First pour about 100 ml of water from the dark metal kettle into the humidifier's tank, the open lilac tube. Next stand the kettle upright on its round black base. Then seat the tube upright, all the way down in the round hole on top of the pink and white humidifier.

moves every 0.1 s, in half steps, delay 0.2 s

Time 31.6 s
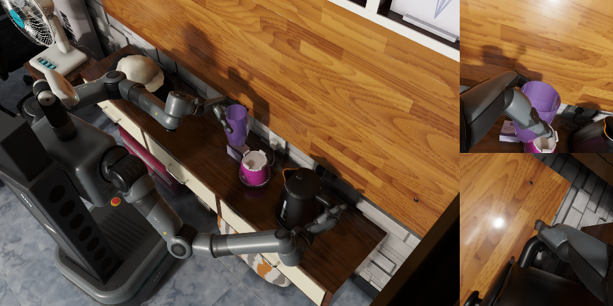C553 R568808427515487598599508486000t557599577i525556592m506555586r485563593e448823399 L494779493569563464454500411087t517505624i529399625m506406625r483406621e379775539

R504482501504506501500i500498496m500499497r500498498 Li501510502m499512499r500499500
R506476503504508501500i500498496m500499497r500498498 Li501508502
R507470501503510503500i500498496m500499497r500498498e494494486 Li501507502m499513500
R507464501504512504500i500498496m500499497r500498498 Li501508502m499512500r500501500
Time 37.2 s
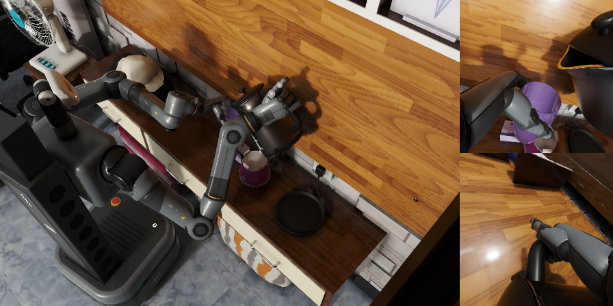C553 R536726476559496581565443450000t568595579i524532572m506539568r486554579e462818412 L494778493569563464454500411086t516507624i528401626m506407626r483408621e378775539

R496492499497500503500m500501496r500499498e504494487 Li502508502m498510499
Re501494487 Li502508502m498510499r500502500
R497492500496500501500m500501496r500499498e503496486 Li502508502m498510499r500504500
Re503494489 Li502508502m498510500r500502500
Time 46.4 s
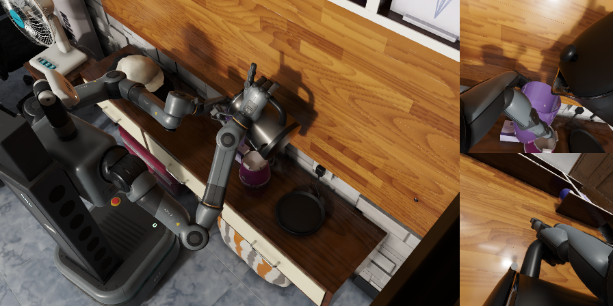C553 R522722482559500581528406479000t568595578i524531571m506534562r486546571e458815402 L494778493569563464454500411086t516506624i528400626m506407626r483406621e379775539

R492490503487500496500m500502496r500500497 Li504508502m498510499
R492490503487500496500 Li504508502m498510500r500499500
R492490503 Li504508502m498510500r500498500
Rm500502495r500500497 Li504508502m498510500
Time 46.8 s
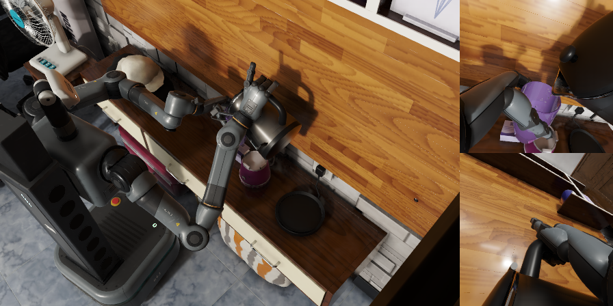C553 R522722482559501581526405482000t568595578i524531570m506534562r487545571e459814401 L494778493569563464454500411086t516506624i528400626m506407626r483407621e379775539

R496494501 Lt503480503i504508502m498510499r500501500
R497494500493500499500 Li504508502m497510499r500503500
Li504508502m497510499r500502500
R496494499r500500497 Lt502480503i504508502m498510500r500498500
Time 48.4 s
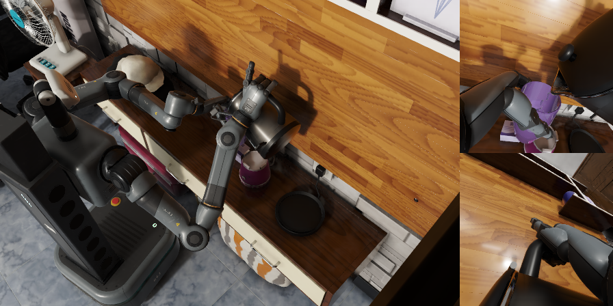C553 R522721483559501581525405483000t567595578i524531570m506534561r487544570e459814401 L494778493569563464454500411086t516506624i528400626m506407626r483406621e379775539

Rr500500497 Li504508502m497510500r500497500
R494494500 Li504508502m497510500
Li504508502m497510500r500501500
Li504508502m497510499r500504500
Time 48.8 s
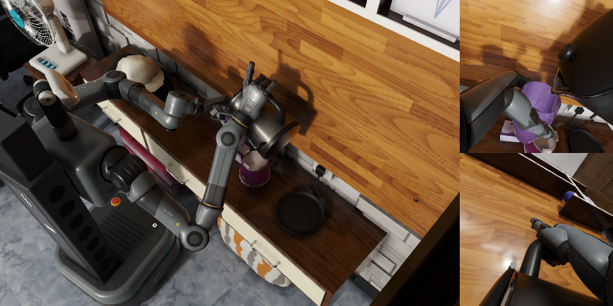C553 R522721483559501581525405483000t567595578i524531570m506534561r487544570e459814401 L494778493569563464454500411086t516506624i528400626m506407626r483405621e379775539

Li504508502m497510499r500503500
Li504508502m497510499r500498500
Lt502480503i504508502m497510500
Li504508502m497510500
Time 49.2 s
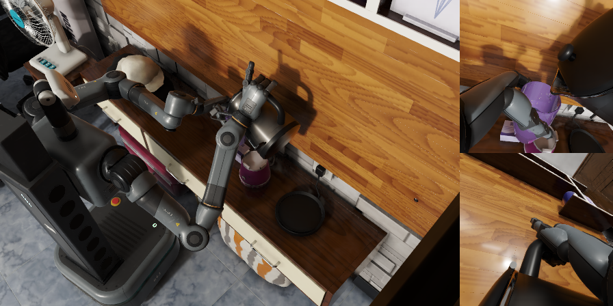C553 R521722483559501581525405483000t567595578i524531570m506534561r487544570e459814401 L494778493569563464454500411086t516506624i528400626m506407626r483408621e379775539

R496492499492500497500 Li504508502m497510500r500502500
R496492499490500496500 Li504508502m497510499r500503500
Li504508502m497510499r500502500
Li504508501m497510499r500498500
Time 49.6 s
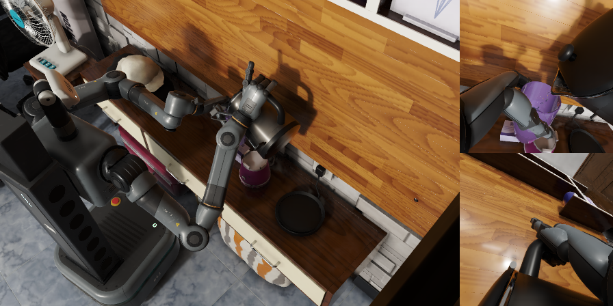C553 R521721483559501581523404484000t567595578i524531570m506534561r487544570e459814400 L494778493569563464454500411086t516506624i528400626m506407626r483406621e379775539

Li504508502m497510500
Li504508502m497510500
Li504508502m497510500r500501500
Li504508501m497510499r500503500
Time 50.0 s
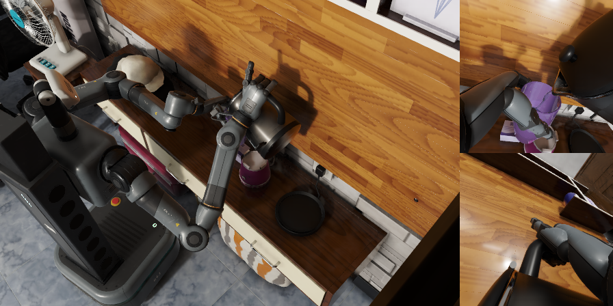C553 R521721483559501581523404484000t567595578i523531570m506534561r487544570e459813400 L494778493569563464454500411086t516506624i528400626m506407626r483406621e379775539

Li504508502m497510499r500502500
R493494501490498499500 Li504508502m497510499r500498500
R492494503489498497500 Li504508502m497509500
Li504507502m497510500
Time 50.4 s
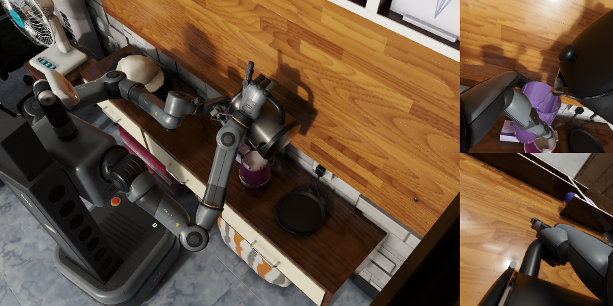C553 R521721483559501581523404485000t567595578i524531570m506534561r487544570e459813399 L494778493569563464454500411086t516506624i528400626m506407626r483407621e379775539

R494492500492500497500 Li504508502m497510500r500503500
Li504508502m497510499
Li504508502m497510499r500502500
Rr500500497 Li504508502m497510499r500497500
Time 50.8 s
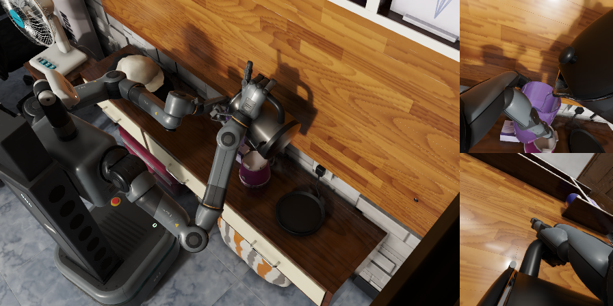C553 R521721483558501581521403486000t567595578i524531570m506534561r487544570e459812399 L494778493569563464454500411086t516506624i528400625m506407626r483407621e379775539

Lt503480503i505508502m497510500
Li504508502m497510500r500498500
Lt502480503i504508502m497510500r500503500
Li505508502m497510500r500504500
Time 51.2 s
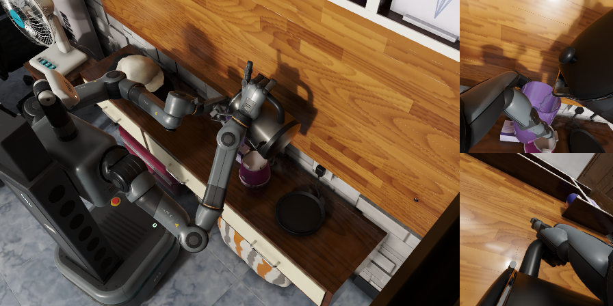C553 R521721483558501581521403486000t567595578i524531570m506533561r487544569e459812399 L494778493569563464454500411087t517506624i528400625m506407626r483405621e379775539

Li505508502m497510499r500502500
Li505508502m497510499r500497500
Rm500503495 Li505508502m497511499
Li505508502m497510500r500498500
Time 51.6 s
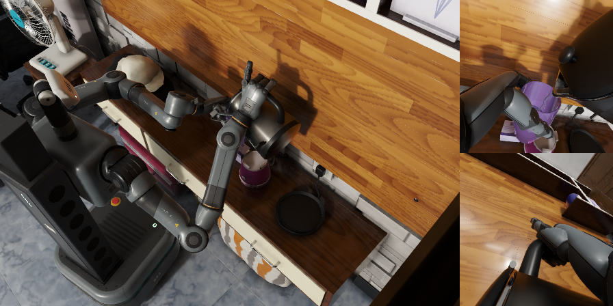C553 R521721483558501581521403486000t567595578i523531570m506533561r487544569e459812399 L494778493569563464454500411086t517506624i528400625m506407626r483407621e379775539

Li505508502m497510500r500503500
Li505508502m497510500r500504500
Li505508502m497510499r500502500
Li505508502m497510499r500497500
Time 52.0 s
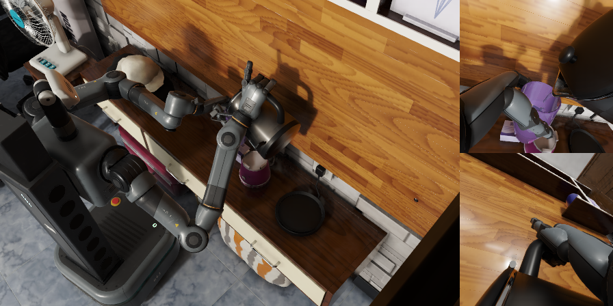C553 R521721483558501581521403486000t567595578i523531570m506533561r487544569e459812399 L494778493569563464454500411087t517506624i528400625m506407626r483407621e379775539

Li505508502m497511499
Li505508502m497510500r500498500
Li505508502m497510500r500504500
Li505508502m497510500r500504500
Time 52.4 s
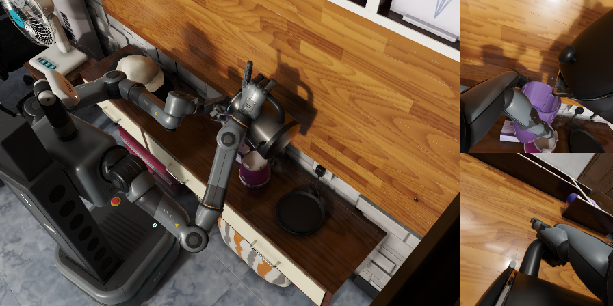C553 R521721483558501581521403486000t567595578i523531570m506533561r487544569e459812399 L494778493569563464454500411087t517506624i528399625m506407626r483405621e379775539

Li505508502m497510499r500501500
Li505509502m497510499r499497500
Li505509502m497510499
Li505508502m497510500r500499500
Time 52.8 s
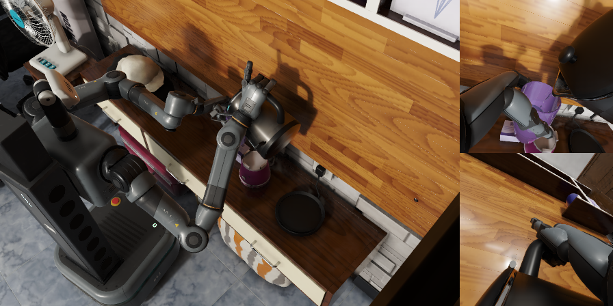C553 R521721483558501581521403486000t567595578i523531570m506533561r487544569e459812399 L494778493569563464454500411087t517506624i529399625m506407626r483407621e379775539

Li505508502m497509500r500503500
Li505508502m497509500r500504500
Lt501480503i505508502m497510500r500501500
Li505508502m497510500r500497500
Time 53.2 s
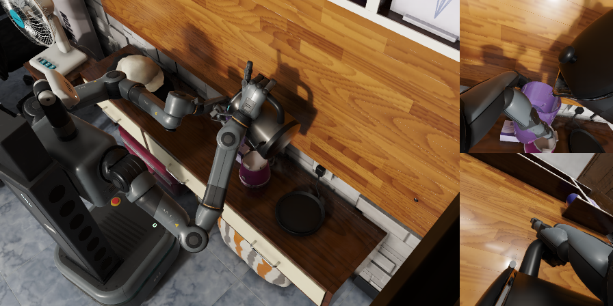C553 R521721483558501581521403486000t567595578i523531570m506533561r487544569e459812399 L494778493569563464454500411087t517506624i528400625m506407626r483407621e379775539

Lt502480503i505508502m497510499
Li505507502m497510499r500499500
Li505507501m497510499r500503500
Li505507502m497510500
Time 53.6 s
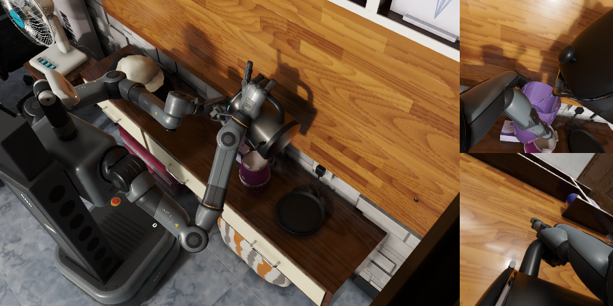C553 R521721483558502581521403486000t567595578i523531570m506533561r487544569e459812399 L494778493569563464454500411086t516506624i528400626m506407626r483405621e379775539

Li505508502m497510500r500501500
Li505508502m497510500r500497500
Li505508502m497510499
Li505508502m497510499r500499500
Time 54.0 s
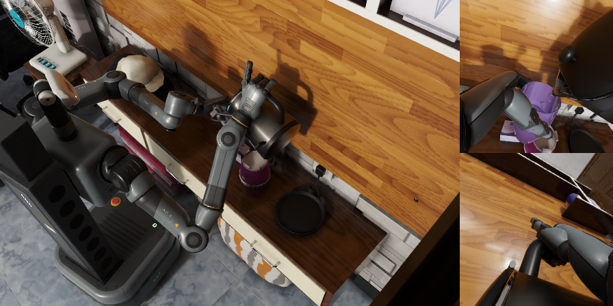C553 R521721483558502581521403486000t567595578i523531570m506533561r487544569e459812399 L494778493569563464454500411087t516506624i528400625m506407626r483407621e379775539

Li505508502m497510499r500504500
Li505507501m497510499
Li505507502m497510500r499500500
Li505508502m497510500r499496500
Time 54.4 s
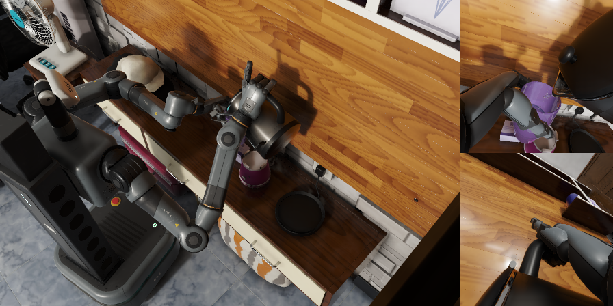C553 R521721483558502581521403486000t567595578i523531570m506533561r487544569e459812398 L494778493569563464454500411087t516506624i528400625m506407626r483408621e379775539

Li505508502m497509500r500497500
R497496497494500500500 Li505508502m497510499r500501500
R503498492499500504500 Li505508502m497510499r500504500
R508502486501500507500 Li505508501m497510499
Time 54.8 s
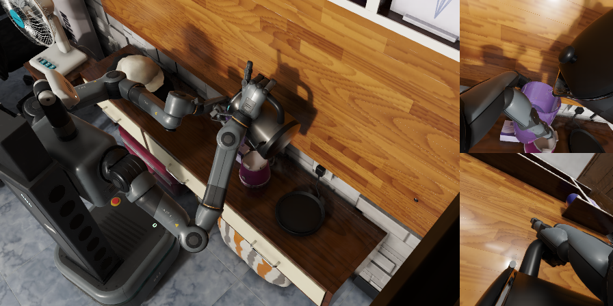C553 R521721483558501581521403486000t567595578i523531570m506533561r487544569e459812398 L494778493569563464454500411087t516506624i528400625m506407626r483405621e379775539

R511506483504500510500 Li505507502m497510500r500498500
R511506483504500510500 Li505508502m497510500
R513506484504500510500 Li505508502m497509500
R513504484504500510500 Li505508501m497510499r500502500
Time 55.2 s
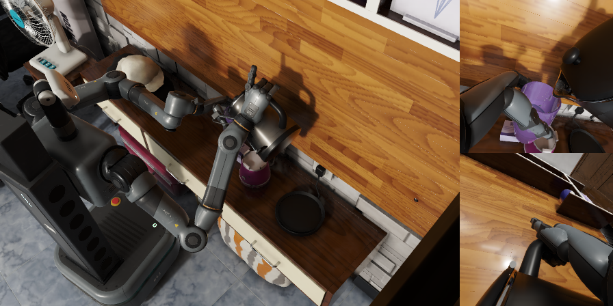C553 R523723480558500581527406480000t567595578i523531570m506533561r487544569e457815400 L494778493569563464454500411087t516506624i528400625m506407626r483407621e379775539

R506500489500500508500 Li505508501m497510499r500504500
R499496496 Li505508502m497510499r500502500
R494494500494502500500 Li505508502m497509500r500497500
Li505508501m497509499
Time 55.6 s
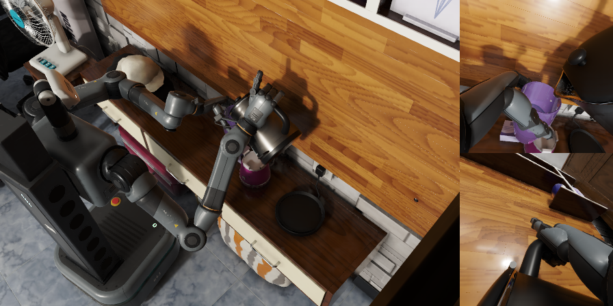C553 R526725477558498582533409475000t567595578i523531570m506533561r487544569e456818402 L494778493569563464454500411087t516506624i528400625m506407626r483408621e379775539

Li505507501m497509499r500498500
Li505507501m497509499r500504500
R496492499 Li505508502m497509500r500504500
Li505508502m497509500r500501500
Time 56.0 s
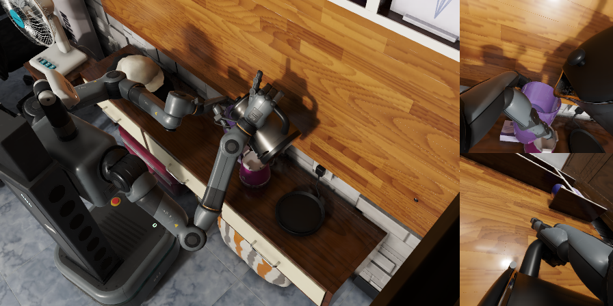C553 R526725478559498581532409475000t567595578i523531570m506533561r487544569e456819403 L494778493569563464454500411087t516506624i528400625m506407626r483405621e379775539

Lt503480503i505508502m497509500r499496500
Lt502480503i505507501m497509499r500497500
Li505507501m497509499r500499500
Li505507501m497509499r500504500
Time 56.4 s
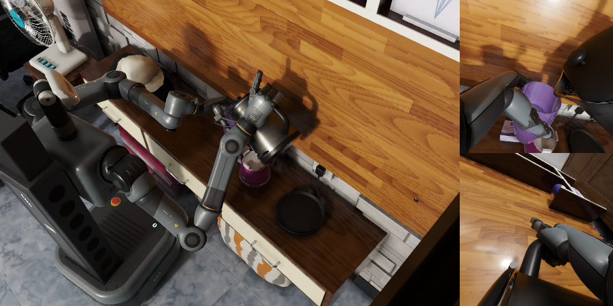C553 R526725477559498581532409475000t567595578i523531570m506533561r487544569e456819403 L494778493569563464454500411087t517506624i528400626m506407626r483406621e379775539

Li505508502m497509500
Li505508502m497509500r500501500
Lt503480503i506508502m497509500r499496500
Lt502480503i505507501m497509499r500497500
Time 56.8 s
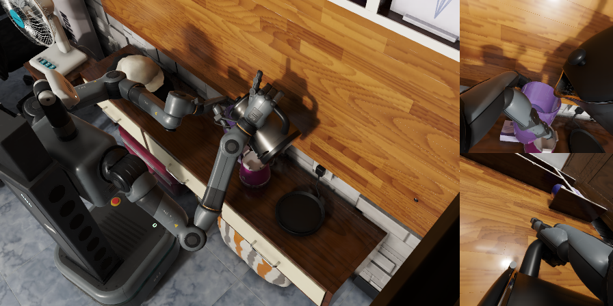C553 R526725477559498581532409475000t567595578i523531570m506533561r487544569e456819403 L494778493569563464454500411087t516506624i528400625m506407626r483408621e379775539

Li505507501m497509499r500499500
Li505507501m497509499r500504500
Li505508502m497509500
Li505508502m497509500r500501500
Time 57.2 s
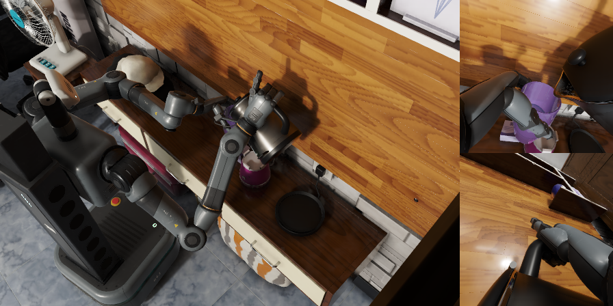C553 R526725477559498581532409475000t567595578i523531570m506533561r487544569e456819403 L494778493569563464454500411087t517506624i528400625m506407626r483405621e379775539

Lt503480503i506508502m497509500r499496500
Lt502480503i505507501m497509499r500497500
Li505507501m497509499r500499500
Li506507501m497509499r500504500
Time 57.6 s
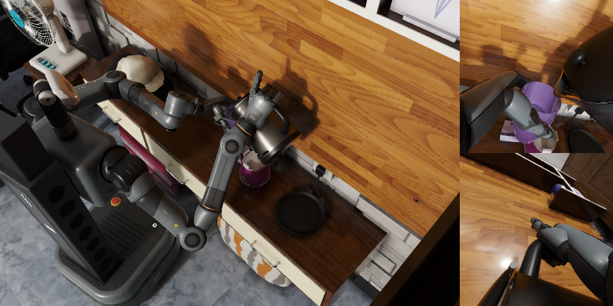C553 R526725477559498581532409475000t567595578i523531570m506533561r487544569e456819403 L494778493569563464454500411087t517506624i528400626m506407626r483406621e379775539

Li506508502m497509500
Li506508502m497509500r500501500
Lt503480503i506508502m497509500r499496500
Lt502480503i506507501m497509499r500497500
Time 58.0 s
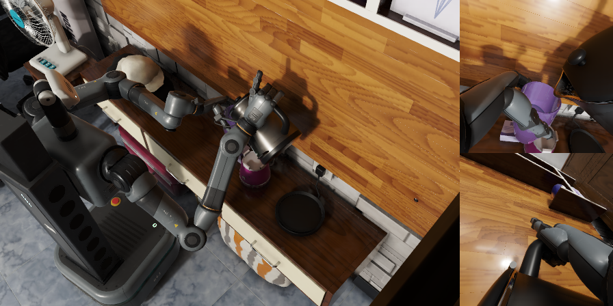C553 R526725477559498581532409475000t567595578i523531570m506533561r487544569e456819403 L494778493569563464454500411087t516506624i528400625m506407626r483408621e379775539

Li506507501m497509499r500499500
Li506507501m497509499r500503500
Li506508502m497509500
Li506508502m497509500
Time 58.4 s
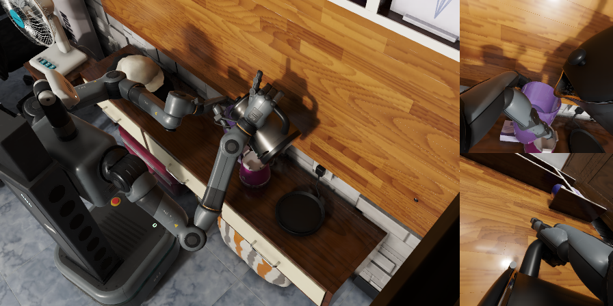C553 R526725477559498581532409475000t567595578i523531570m506533561r487544569e456819403 L494778493569563464454500411087t517506624i528400625m506407626r483405621e379775539

Li506508502m497509500r500497500
Li506507501m497509499
Li506507501m497509499r500499500
Li506507501m497509499r500503500
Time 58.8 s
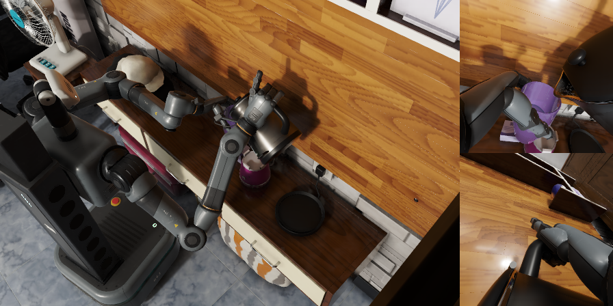C553 R526725477559498581532409475000t567595578i523531570m506533561r487544569e456819403 L494778493569563464454500411087t516506624i528400625m506407626r483406621e379775539

Li506508502m497509500
Li506508502m497509500r500501500
Li506508502m497509500r500497500
Li506507501m497509499
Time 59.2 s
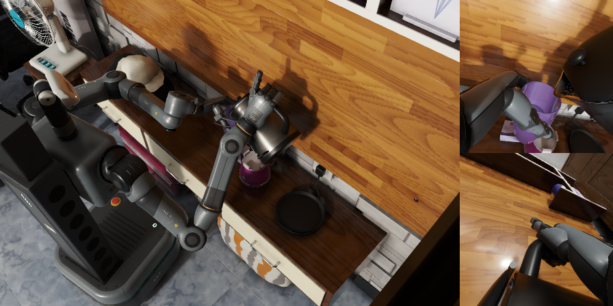C553 R526725477559498581532409475000t567595578i523531570m506533561r487544569e456819403 L494778493569563464454500411087t516506624i528400625m506407626r483408621e379775539

Li506507501m497509499r500499500
Li506507501m497509499r500503500
Li506508502m497509500
Li506508502m497509500r500502500
